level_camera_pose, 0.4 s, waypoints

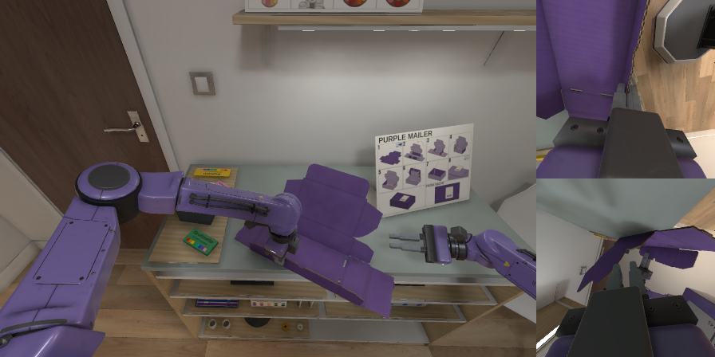R 365 552 366, -88 34 33, -15 46 -88, 16. L 36 595 337, 1 100 1, -49 1 -87, 6. Base. Head 14 41. Camera 1464, 0 65 76, 100 0 0
R591638342412534533485546412016 L509649334501600501451501413006 B500500500 E500500

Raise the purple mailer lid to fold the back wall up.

R591643340422552535527578444009 L509649334500600501451501413000
